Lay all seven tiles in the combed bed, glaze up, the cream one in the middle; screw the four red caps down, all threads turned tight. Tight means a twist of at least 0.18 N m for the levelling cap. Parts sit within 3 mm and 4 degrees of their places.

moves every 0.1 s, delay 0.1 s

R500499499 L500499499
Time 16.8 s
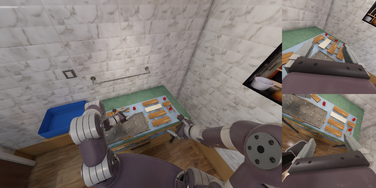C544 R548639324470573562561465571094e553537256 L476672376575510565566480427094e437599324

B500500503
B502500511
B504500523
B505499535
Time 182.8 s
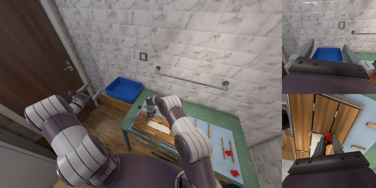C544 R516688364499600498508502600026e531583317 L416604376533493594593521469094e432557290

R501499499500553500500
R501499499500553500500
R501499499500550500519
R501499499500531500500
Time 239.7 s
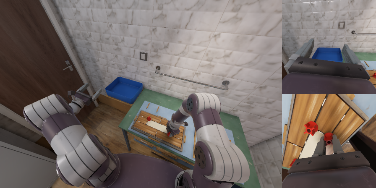C544 R555689328499600499531499405026e555566305 L416603376533493594593521469094e432556291

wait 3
R501500499500523500500
R501500499500546500500
R501500499500553500500
R501500499500554500500
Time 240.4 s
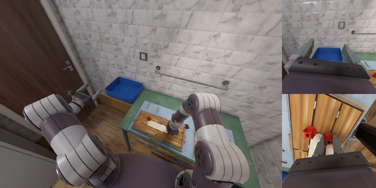C544 R555689329499600499498499400026e555566305 L416603376533493594593521469094e432556291

R501500499500554500500
R501500498500554500500
R501500498500554500500
R501500498500554500500
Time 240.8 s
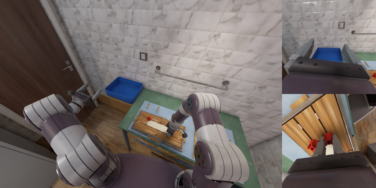C544 R555689329499600499426499433026e554566305 L416603376533493594593521469094e432556291

R501500498500554500500
R500500498500555500500
R500500498500555500500
R500500498500554501500
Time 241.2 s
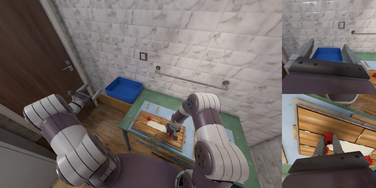C544 R555689329500600499400500508026e554566305 L416603376533493594593521469094e431556290

R500500498500554501500
R500500498500554500500
R500500498500554501500
R500500498500554501500
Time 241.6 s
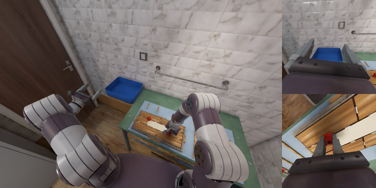C544 R555689328500600499437501578026e554566305 L416603376533493594593521469094e431556290

R500500498500554500500
R500500499500554501500
R499500499500554501500
R499500499500555501500
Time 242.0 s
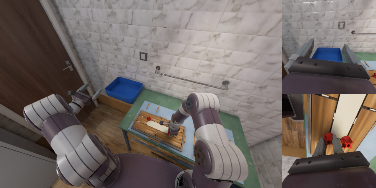C544 R555689328500600499514501599026e554566306 L416603376533493594593521469094e431556291

R500500499500555501500
R500500499500554501500
R500500499500554500500
R500500499500551500519
